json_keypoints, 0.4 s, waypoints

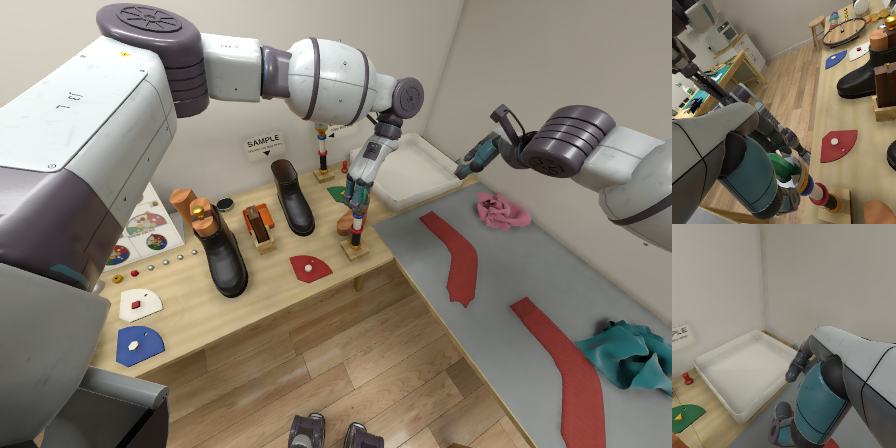R 702 -212 1119, 25 43 -87, 89 -45 4, 18, tips 24 31 133, 25 85 135, 9 55 93. L 613 37 1042, 1 -2 -100, 94 -33 1, 45, tips 22 -25 153, 34 -91 155, 9 -90 154. Base. Camera 145 13 1505, 61 12 -78, 20 -98 0
{"right": {"points": [671.7, -262.9, 1223.4, 684.4, -203.0, 1118.4, 718.8, -220.2, 1119.8], "thumb": [24.0, 30.9, 133.0], "index": [25.3, 85.0, 135.0], "middle": [8.5, 54.6, 92.9]}, "left": {"points": [612.6, 38.9, 1161.5, 644.1, 25.9, 1042.0, 582.8, 47.5, 1041.1], "thumb": [21.9, -24.7, 153.0], "index": [34.0, -90.8, 154.7], "middle": [9.3, -89.5, 153.6]}, "base": [0.0, 0.0, 0.000]}

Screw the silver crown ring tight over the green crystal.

{"right": {"points": [672.1, -261.3, 1223.8, 684.8, -201.4, 1118.8, 719.3, -218.6, 1120.2], "thumb": [24.0, 31.0, 133.0], "index": [25.1, 85.0, 134.9], "middle": [8.5, 54.4, 92.2]}, "left": {"points": [613.2, 39.4, 1159.7, 638.7, 30.6, 1040.1, 591.6, 47.5, 1039.3], "thumb": [22.7, -40.8, 149.9], "index": [33.4, -84.2, 153.6], "middle": [9.2, -81.7, 151.6]}, "base": [-0.1, -0.1, 0.000]}
